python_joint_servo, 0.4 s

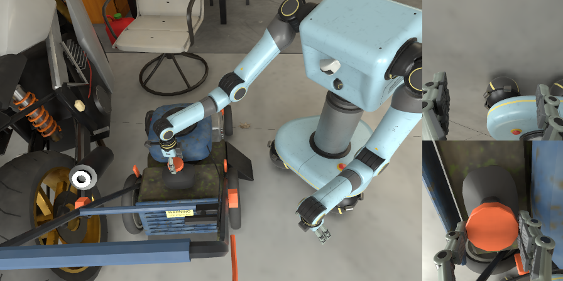R joints 70 5 40 3 -89 -140, 705 -293 407, -1 0 -100, -70 -72 1, 65. L joints 29 0 92 0 -115 0, 442 241 338, -28 0 -96, 0 -100 0, 104. Torso joints 79. Camera 929 405 1378, -33 -55 -76, -80 60 -9
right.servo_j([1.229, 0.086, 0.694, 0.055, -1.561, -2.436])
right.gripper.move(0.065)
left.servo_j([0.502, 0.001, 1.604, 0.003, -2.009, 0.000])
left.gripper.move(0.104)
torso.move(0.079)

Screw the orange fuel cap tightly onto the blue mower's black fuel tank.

right.servo_j([1.247, 0.084, 0.595, 0.053, -1.476, -2.439])
right.gripper.move(0.055)
left.servo_j([0.502, 0.001, 1.602, 0.004, -2.009, 0.000])
